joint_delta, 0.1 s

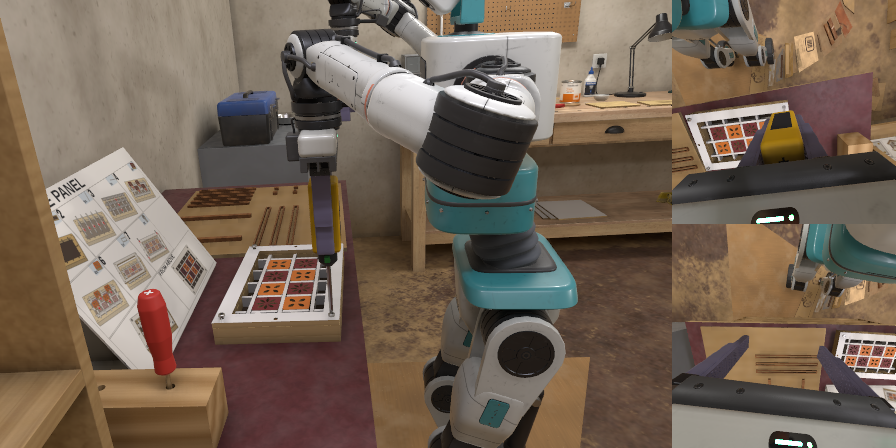R joints 134 54 -100 124 -54 98 -110, 309 -209 281, 0 0 -100, 0 100 0, 128. L joints 89 80 -71 135 103 -103 63, 297 306 169, 0 0 -100, -10 100 0, 42. Torso joints 387. Base. Camera 189 989 450, 13 -93 -35, -99 -12 -5

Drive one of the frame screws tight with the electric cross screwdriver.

R500497500497501500500500 L493503494504490509498490 B500500500
